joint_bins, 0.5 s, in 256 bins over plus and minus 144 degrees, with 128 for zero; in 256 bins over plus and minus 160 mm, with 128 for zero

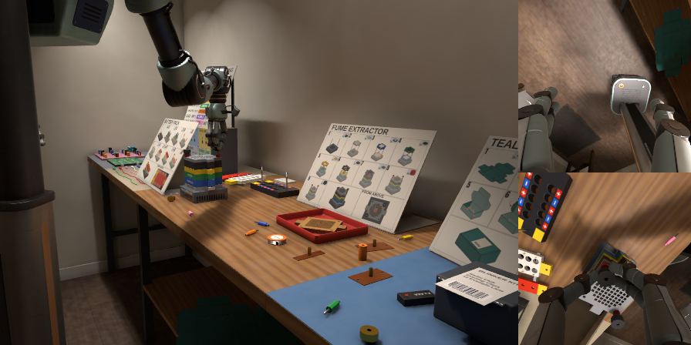R joints 30 6 73 6 -104 -167, 572 -286 191, 0 0 -100, -97 26 0, 16, tips 0 -17 145, 12 14 146, -12 19 147. L joints -5 24 123 27 -115 104, 367 309 222, 0 0 -100, 0 -100 0, 126, tips 0 75 145, 12 -74 147, -12 -74 147. Torso joints 892. Base. Camera -796 -615 350, 97 13 -18, 14 -99 0

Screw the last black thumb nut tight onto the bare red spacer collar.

128 128 127 128 129 128 0 128 131 127 128 126 127 128 126 128 128 128 128 128 128 128 255 128 128 128 128 128 128 128 128 128 128 128 128 128
